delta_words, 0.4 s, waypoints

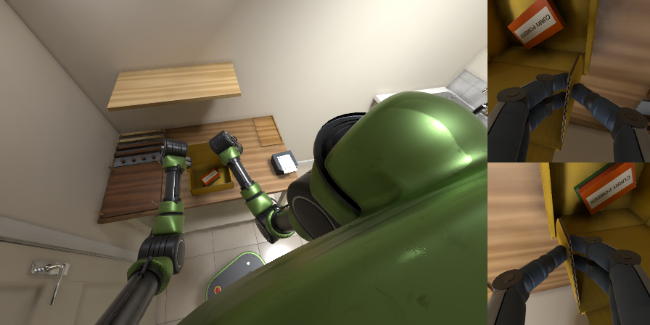R -83 739 515, -29 92 27, -93 -21 -30, 0, tips 0 -9 145, 12 6 146, -12 7 146. L -285 738 474, 16 92 36, -97 21 -10, 0, tips 0 10 144, 12 -5 145, -12 -6 146. Base. Head -37 56. Camera 919, 0 83 55, 100 0 0

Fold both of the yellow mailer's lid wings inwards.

R left 2 down 32 near 33 tipaway 10 cw 5 tipleft 5 open 1t500509496i500491495m500495498 L right 15 down 34 near 31 tipaway 12 ccw 5 tipright 1t500491497i500508495m500503499 B500500500
